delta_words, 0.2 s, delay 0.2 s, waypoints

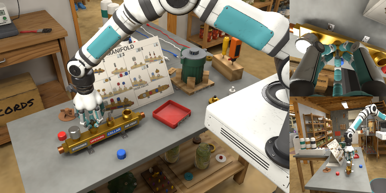R -228 665 756, 0 100 0, 100 0 -7, 24, tips 0 -19 147, 19 -6 147, 12 16 147, -12 16 147, -19 -6 147. Base. Camera 783, -2 59 81, 100 4 0

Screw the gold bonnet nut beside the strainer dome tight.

R up 4 ccw 11 open 4t500499500i504500501m502501502r499501501l496496501 B500500500
